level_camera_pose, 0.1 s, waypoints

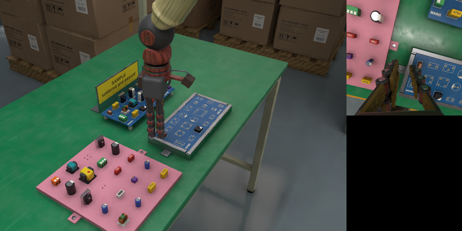R -35 575 716, 0 100 1, 24 0 97, 22. Camera 659, 1 60 80, 100 -1 0
R491644429500600501524500597022

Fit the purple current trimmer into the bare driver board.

R486643418500600500484500599022
